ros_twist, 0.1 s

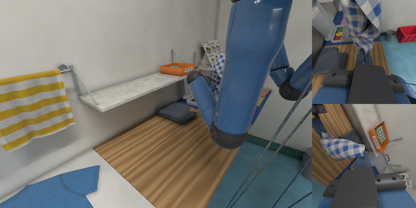R 563 -121 1296, 66 46 -59, 65 6 76, 2. L 509 -12 1121, 45 -76 -47, -89 -38 -23, 6. Base. Camera -194 504 1408, 89 -22 -41, -27 -96 -6

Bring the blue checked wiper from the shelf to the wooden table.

right_twist: {linear: {x: -0.006, y: -0.021, z: -0.062}, angular: {x: 0.11, y: 0.11, z: 0.09}}
right_gripper: {position: 0.000}
left_twist: {linear: {x: 0.016, y: 0.059, z: 0.055}, angular: {x: 0.64, y: -0.17, z: 0.03}}
left_gripper: {position: 0.000}
cmd_vel: {linear: {x: 0.000, y: 0.000}, angular: {z: 0.00}}
